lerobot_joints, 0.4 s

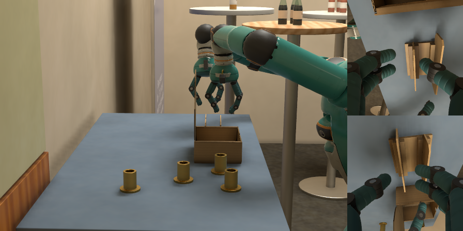R joints 110 62 -51 91 109 -95 -121, 536 -111 112, -6 36 -93, -100 -1 6, 32, tips 0 -28 145, 12 21 146, -12 21 146. L joints 142 48 -88 94 -60 83 68, 473 -4 112, -5 -10 -99, 99 -9 -4, 31, tips 0 28 145, 12 -20 146, -12 -20 146. Torso joints 353. Base. Camera 433 1817 510, 11 -97 -23, -99 -11 0
{"right_j1.pos": 110.2, "right_j2.pos": 61.9, "right_j3.pos": -51.0, "right_j4.pos": 90.7, "right_j5.pos": 108.8, "right_j6.pos": -95.2, "right_j7.pos": -121.4, "right_grip.pos": 25, "right_thumb_x.pos": 0.0, "right_thumb_y.pos": -27.7, "right_thumb_z.pos": 145.1, "right_index_x.pos": 11.5, "right_index_y.pos": 21.1, "right_index_z.pos": 146.0, "right_middle_x.pos": -11.5, "right_middle_y.pos": 21.1, "right_middle_z.pos": 146.0, "left_j1.pos": 141.7, "left_j2.pos": 48.3, "left_j3.pos": -87.7, "left_j4.pos": 93.6, "left_j5.pos": -60.0, "left_j6.pos": 83.3, "left_j7.pos": 68.4, "left_grip.pos": 25, "left_thumb_x.pos": 0.0, "left_thumb_y.pos": 28.2, "left_thumb_z.pos": 145.3, "left_index_x.pos": 11.5, "left_index_y.pos": -20.4, "left_index_z.pos": 146.2, "left_middle_x.pos": -11.5, "left_middle_y.pos": -20.4, "left_middle_z.pos": 146.2, "t1.pos": 352.7, "forward.pos": 0.0, "left.pos": 0.0, "turn_left.pos": 0.0}

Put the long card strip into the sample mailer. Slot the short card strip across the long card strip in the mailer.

{"right_j1.pos": 109.5, "right_j2.pos": 62.0, "right_j3.pos": -50.4, "right_j4.pos": 90.1, "right_j5.pos": 108.5, "right_j6.pos": -95.0, "right_j7.pos": -125.2, "right_grip.pos": 15, "right_thumb_x.pos": 0.0, "right_thumb_y.pos": -22.9, "right_thumb_z.pos": 145.9, "right_index_x.pos": 11.5, "right_index_y.pos": 21.3, "right_index_z.pos": 147.0, "right_middle_x.pos": -11.5, "right_middle_y.pos": 21.3, "right_middle_z.pos": 147.0, "left_j1.pos": 141.8, "left_j2.pos": 43.2, "left_j3.pos": -88.4, "left_j4.pos": 88.2, "left_j5.pos": -59.9, "left_j6.pos": 81.6, "left_j7.pos": 75.4, "left_grip.pos": 15, "left_thumb_x.pos": 0.0, "left_thumb_y.pos": 22.9, "left_thumb_z.pos": 146.1, "left_index_x.pos": 11.5, "left_index_y.pos": -21.8, "left_index_z.pos": 146.1, "left_middle_x.pos": -11.5, "left_middle_y.pos": -21.8, "left_middle_z.pos": 146.1, "t1.pos": 352.7, "forward.pos": 0.0, "left.pos": 0.0, "turn_left.pos": 0.0}
